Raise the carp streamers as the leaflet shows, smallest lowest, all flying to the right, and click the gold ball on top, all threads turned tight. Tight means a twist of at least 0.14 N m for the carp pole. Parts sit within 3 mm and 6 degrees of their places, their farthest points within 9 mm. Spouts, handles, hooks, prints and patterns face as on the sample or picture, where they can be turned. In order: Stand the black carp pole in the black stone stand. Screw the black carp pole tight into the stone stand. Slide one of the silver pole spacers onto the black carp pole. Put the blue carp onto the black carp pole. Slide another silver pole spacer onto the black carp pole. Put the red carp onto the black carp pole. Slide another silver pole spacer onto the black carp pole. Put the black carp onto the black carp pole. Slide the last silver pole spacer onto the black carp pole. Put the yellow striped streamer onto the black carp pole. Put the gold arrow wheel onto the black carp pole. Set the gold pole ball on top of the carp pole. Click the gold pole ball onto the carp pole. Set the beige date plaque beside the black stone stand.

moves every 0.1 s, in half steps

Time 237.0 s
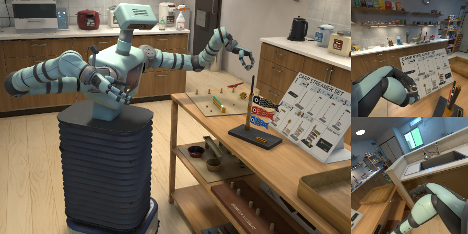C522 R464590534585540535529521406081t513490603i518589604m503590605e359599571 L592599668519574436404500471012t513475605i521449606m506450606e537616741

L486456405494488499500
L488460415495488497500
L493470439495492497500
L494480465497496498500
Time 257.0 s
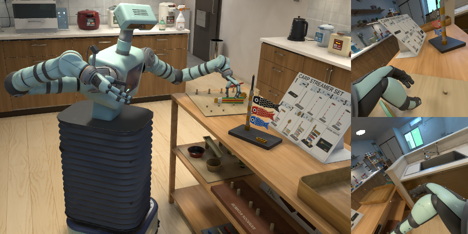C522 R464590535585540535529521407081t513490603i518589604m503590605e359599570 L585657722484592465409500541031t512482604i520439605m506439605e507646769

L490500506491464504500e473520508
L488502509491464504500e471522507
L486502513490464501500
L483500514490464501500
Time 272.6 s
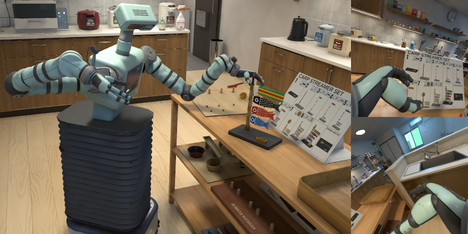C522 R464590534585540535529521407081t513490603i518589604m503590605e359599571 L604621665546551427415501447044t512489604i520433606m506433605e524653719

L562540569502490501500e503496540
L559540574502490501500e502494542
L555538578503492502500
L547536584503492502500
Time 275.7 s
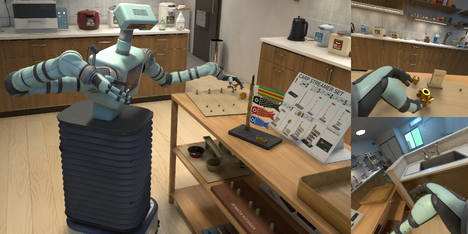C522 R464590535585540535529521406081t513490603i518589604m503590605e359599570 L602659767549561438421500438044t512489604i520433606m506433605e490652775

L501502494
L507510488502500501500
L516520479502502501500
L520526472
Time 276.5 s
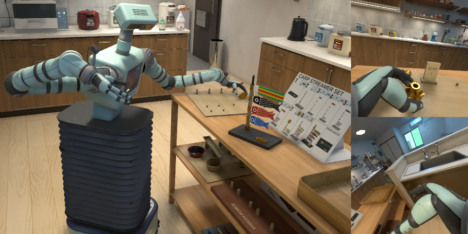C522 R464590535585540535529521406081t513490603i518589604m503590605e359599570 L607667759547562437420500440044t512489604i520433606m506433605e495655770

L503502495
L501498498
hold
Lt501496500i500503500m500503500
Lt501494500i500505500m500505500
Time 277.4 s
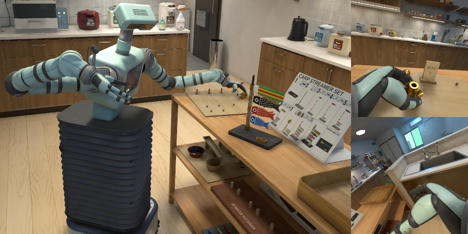C522 R464590535585540535529521406081t513490603i518589604m503590605e359599570 L608667759547562437420500440030t513482605i520440606m506440606e496655769

Lt500496500i500507500m500506500
Lt500499500i500507500m500506500
Lt500496499i500502499m500502499
Lt500491498i499503498m500502498
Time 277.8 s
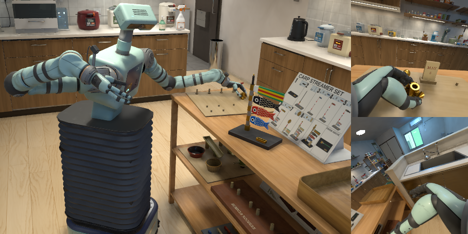C522 R464590535585540535529521406081t513490603i518589604m503590605e359599570 L608667759547562437420500440025t513483605i520445606m506445606e496655769

Lt501489497
Lt501489498i499505499m499504499
Lt501491499
hold
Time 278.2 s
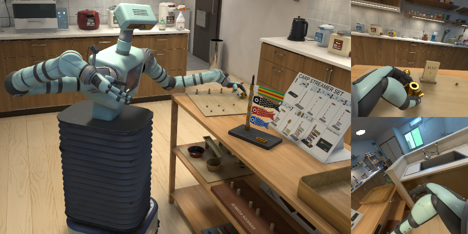C522 R464590535585540535529521406081t513490603i518589604m503590605e359599570 L608667759547562437420500440024t513480604i520444606m505444606e496655769

hold
L497484501
L498466499
L499446486
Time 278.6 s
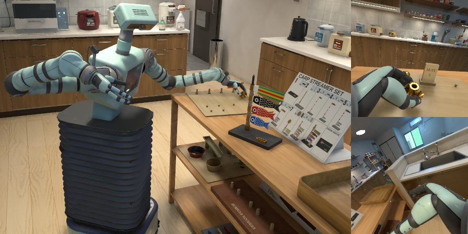C522 R464590535585540535529521406081t513490603i518589604m503590605e359599570 L608664759547562437420500440024t513481605i520444606m505444606e496654770

L497430469500498500500
L497428443
L498434421500496500500e528502479
L497440411500494500500
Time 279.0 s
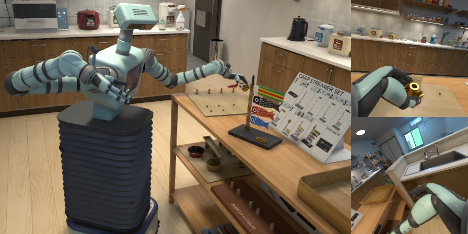C522 R464590535585540535529521406081t513490603i518589604m503590605e359599570 L608650747548562439422500438024t513481605i520444606m505444606e500653768

L498440409500494500500
L496442409500496500500
L493444409498496499500
L491444408498494499500
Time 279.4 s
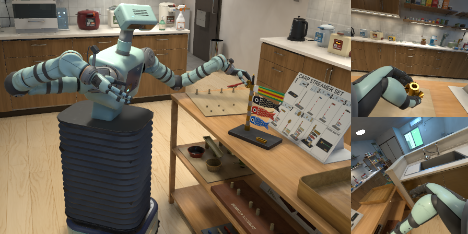C522 R464590535585540535529521406081t513490603i518589604m503590605e359599571 L608640729551562441424500435024t513481605i520444606m505444606e509652761

L491444408498494499500
L490446407498494499500
L488448406500494500500
L488448406500494500500
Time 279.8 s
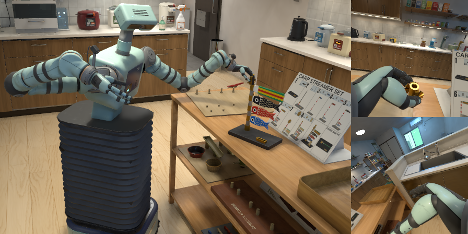C522 R464590535585540535529521406081t513490603i518589604m503590605e359599571 L606627706555562443428500430024t513481605i520444606m505444606e520650747

L485448407498494499500
L482448410498494499500
L482448410500496500500
L479448410500496500500e530468414
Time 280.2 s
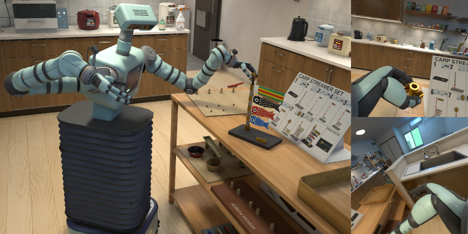C522 R464590534585540535529521406081t513490603i518589604m503590605e359599571 L603616686557561446432500427024t513481605i520444606m505444606e528646728

L476446411
L475444413502498501500
L471442415503500502500
L468442418503502504500e506452414
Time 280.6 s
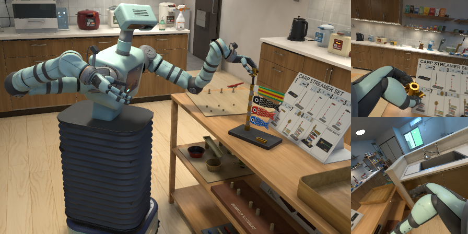C522 R464590534585540535529521406081t513490603i518589604m503590605e359599571 L598604666558563448433500426024t513481605i520444606m505444606e532638707

L468440422503504504500
L466440429503506504500
L469444437504506505500
L477458455
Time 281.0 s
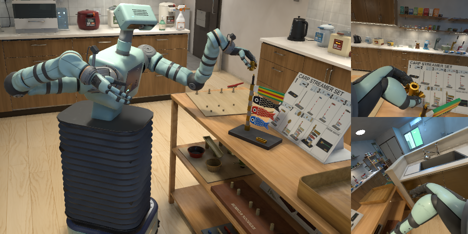C522 R464590534585540535529521406081t513490603i518589604m503590605e359599571 L591592649554566448430500428024t513481605i520444606m505444606e531626690

L484474475502502501500
L492486493
L496494503
L498496503t500491498
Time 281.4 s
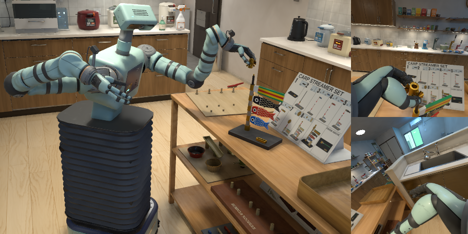C522 R464590534585540535529521407081t513490603i518589604m503590605e359599571 L589589645553567448430500429024t513481605i520444606m505444606e530623686

hold
hold
hold
L499496506
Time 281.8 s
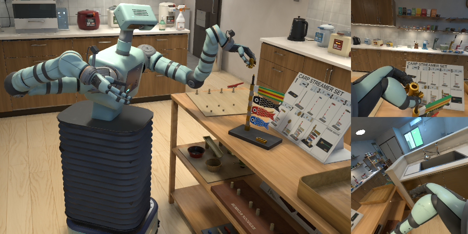C522 R464590534585540535529521407081t513490603i518589604m503590605e359599571 L589589645553567448430500429024t512481605i520445606m505444606e530623686

L498498508
hold
hold
hold
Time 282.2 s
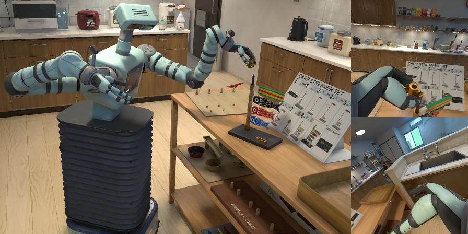C522 R464590534585540535529521407081t513490603i518589604m503590605e359599571 L589589646553567448430500429024t512481605i520445606m505444606e530624686

L506502497498500499500e507498513
L512510491497500498500e510500519
L516516488492500498500
L517518489492500498500
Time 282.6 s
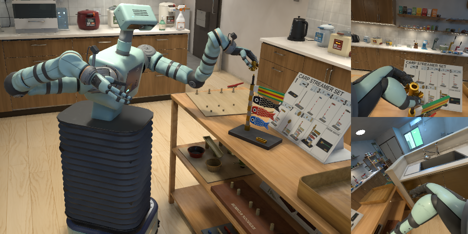C522 R464590534585540535529521407081t513490603i518589604m503590605e359599571 L592592643554565446430499429024t512481605i520445606m505444606e532624689

L510520494
L500518500498500499500
L496516503
L498516503
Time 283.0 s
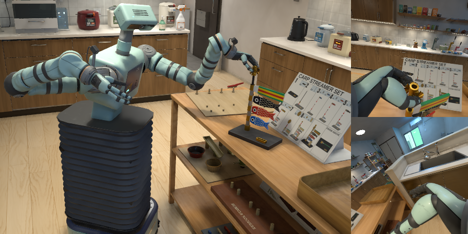C522 R464590534585540535529521407081t513490603i518589604m503590605e359599571 L593597642554564445430498429024t512481605i520445606m505444606e532627691

L498514503
L498514503
L498514503
L496514503
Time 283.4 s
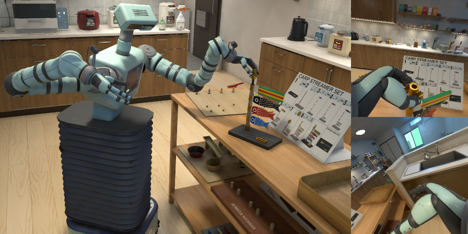C522 R464590534585540535529521407081t513490603i518589604m503590605e359599571 L593601642554564445430498429024t512481605i520445606m505444606e531630692

L497514501e500508512
L499516502
L498516503t502491498
L498514503
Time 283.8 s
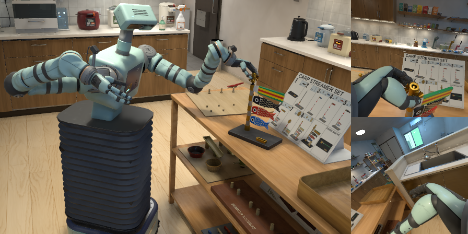C522 R464590534585540535529521407081t513490603i518589604m503590605e359599571 L593605642554564445430498429024t512481605i520445606m505444606e531632694

L498512503
L498510503
hold
hold
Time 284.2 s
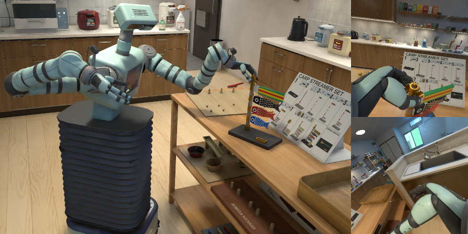C522 R464590534585540535529521407081t513490603i518589604m503590605e359599571 L593607642554564445430498429024t513481605i520444606m505444606e530634695

hold
Lt501495499i500503499m500502499
Lt499500500i500501500m500501500
Lt500501500i500499500m500499500
Lt500501500i500498500m500498500
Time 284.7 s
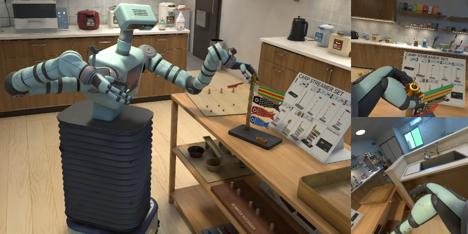C522 R464590534585540535529521407081t513490603i518589604m503590605e359599571 L593607642554564445430498429027t512483605i520444606m505443606e530634695

Lt501502500i500497500m500497500
Lt501503500i500497500m500497500
Lt500507500i500490500m500491500
Lm500491500
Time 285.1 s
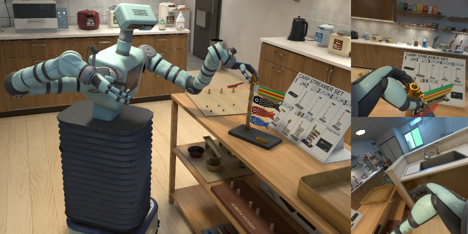C522 R464590534585540535529521407081t513490603i518589604m503590605e359599571 L593607642554564445430498429038t513487605i520437606m505437606e530634695

Lt500504500
hold
hold
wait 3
L494494506
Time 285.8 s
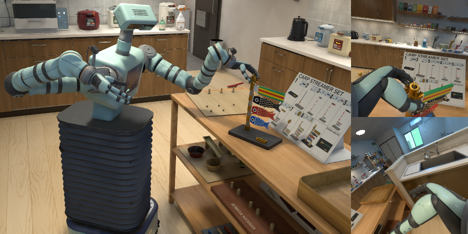C522 R464590534585540535529521407081t513490603i518589604m503590605e359599571 L593607642554564445430498429045t513489605i520432606m505432606e530634695

L489490512
L479482521
L469472531
L468472533
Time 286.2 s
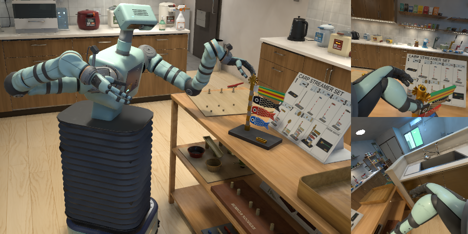C522 R464590534585540535529521407081t513490603i518589604m503590605e359599571 L588603647554563445430498429045t513489605i520432606m505432606e529636693

L475478525e497504494
L487486516
L495492509
L498496503
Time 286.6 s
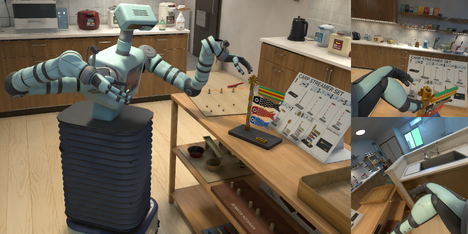C522 R464590534585540535529521407081t513490603i518589604m503590605e359599571 L586601650554564445430498429045t513489605i520432606m505432606e528637692

hold
hold
hold
L502502513498496499500t500497500i500503500m500503500
L507512524498492499500t500494499i500503499m500503499
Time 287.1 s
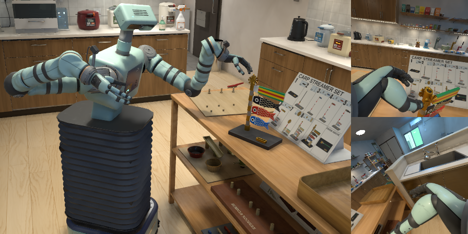C522 R464590534585539535529521407081t513490603i518589604m503590605e359599571 L586602650555563445431498428044t513489605i520433606m505432606e528637693

L516524545499488497500t500497500
L525536566497484496500i500501500
L528542582497480496500
L530544590499478497500
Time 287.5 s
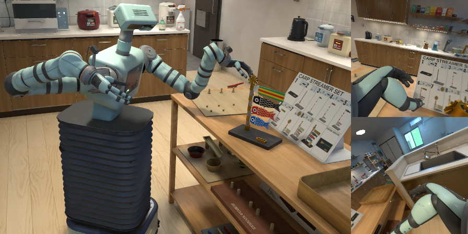C522 R464590534585540535529521407081t513490603i518589604m503590605e359599571 L592611666564561453441499419038t513486605i520435606m505435605e528644702

L528544593499480497500
L525542594499480497500
L523540598500482500500
L523538598500484500500e486522570
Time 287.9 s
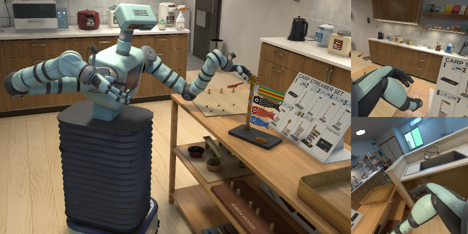C522 R464590534585539535529521407081t513490603i518589604m503590605e359599571 L598621687570560462453499412038t513486605i520436606m505435605e525651716

L523538599500484500500e485516576
L520538600500484500500e483514575
L517536601500486500500e480512573
L518536599502488501500e476508571
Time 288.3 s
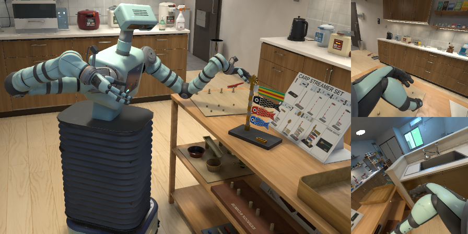C522 R464590534585539535529521407081t513490603i518589604m503590605e359599571 L603629709574560470463499407038t513486605i520436606m505435605e521655733

L516536598502490501500e475504571
L514538602502490501500e472502571
L514538602501492503500e469498568
L512538598501494503500e469494565
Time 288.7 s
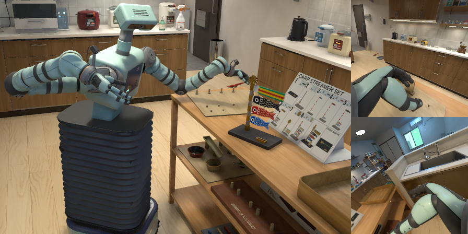C522 R464590534585540535529521407081t513490603i518589604m503590605e359599571 L607639732575562475469499405038t513486605i520436606m505435605e515655749

L511540600501494503500e467492564
L509542599501496503500e467490559
L509544599501498503500e465488554
L508546596503498504500e468486549
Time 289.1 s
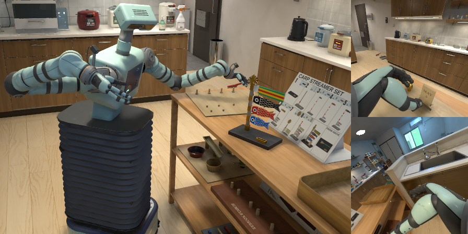C522 R464590535585540535529521407081t513490603i518589604m503590605e359599570 L609649753574564477471499404038t513486605i520436606m505435605e507653762

L507548591503500504500
L505546581
L504532559502500501500
L500518537502500501500
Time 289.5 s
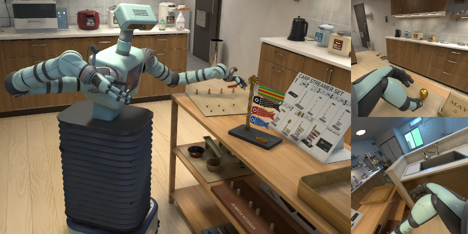C522 R464590535585540535529521406081t513490603i518589604m503590605e359599570 L611658769572565478471500404038t513486605i520436606m505435605e502650770

L499508518
hold
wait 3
L498496499
L497496496
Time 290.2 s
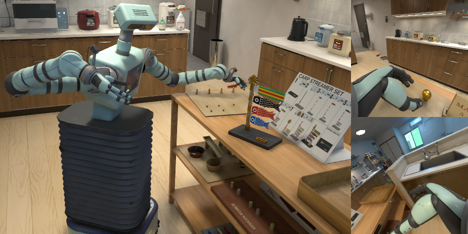C522 R464590535585540535529521406081t513490603i518589604m503590605e359599570 L611659770572565478471500404038t513486605i520436606m505435605e501650770

hold
hold
hold
L508504498
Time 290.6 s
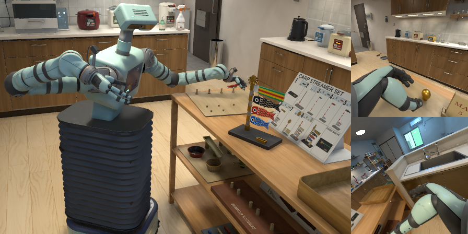C522 R464590535585540535529521406081t513490603i518589604m503590605e359599570 L611659770572565478471500404038t513486605i520436606m505435605e501650770

L518512496
L531520494
L538528494
L533526493
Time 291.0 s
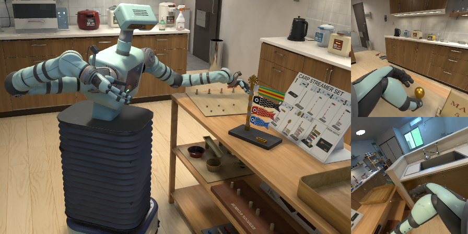C522 R464590535585540535529521406081t513490603i518589604m503590605e359599570 L618665768572565478471500404038t513486605i520436606m505435605e506650766

L525518496
L518512496e517492491
L513508498e513492493
hold
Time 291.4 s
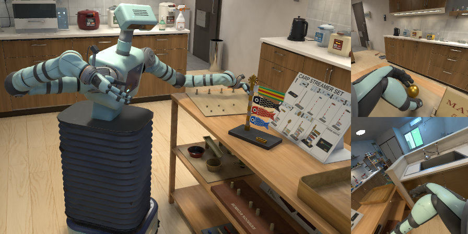C522 R464590535585540535529521406081t513490603i518589604m503590605e359599571 L622668768572565478471500404038t513486605i520436606m505435605e510649763

L500498500
hold
Lt500495500i500506500m500504501
hold
Lt500495500i500506500m500505500
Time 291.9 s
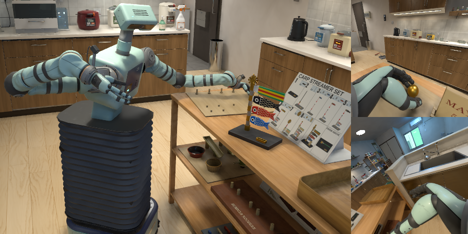C522 R464590535585540535529521406081t513490603i518589604m503590605e359599571 L622668768572565478471500404032t513483605i520440606m505438606e510649763

Lt500495500i500506500m500506500
Lt500495500i500506500m500506500
Lt500495500i500506500m500506500
Lt500497500i500502500m500506500
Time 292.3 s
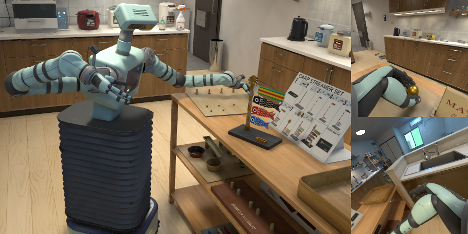C522 R464590535585540535529521406081t513490603i518589604m503590605e359599571 L622668768572565478471500404021t513478605i520445606m505445606e510649763

Lt500500499m500506499
Lt500497499i499503499m500501499
Lt500492499i499505499m500501499
Lt501489498i499506499m500502499
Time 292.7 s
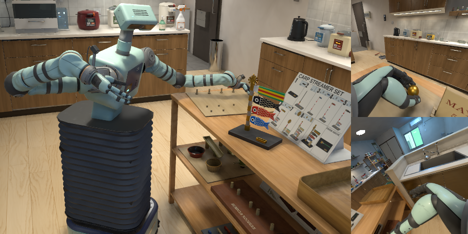C522 R464590535585540535529521406081t513490603i518589604m503590605e359599571 L622668768572565478471500404019t513478605i520446606m505447605e510649763

hold
Lt501492498i499506498m500503499
hold
hold
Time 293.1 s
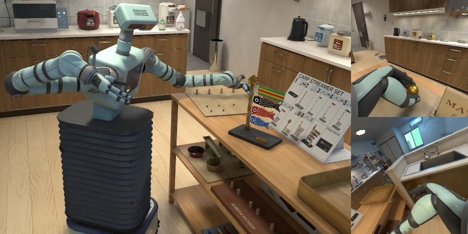C522 R464590535585540535529521406081t513490603i518589604m503590605e359599571 L622668768572565478471500404018t513477605i520447606m505447605e510649763

L498484499t501491498m500504499
L498466499500502500500
L493448492498504499500
L486436481497508496500i499506498
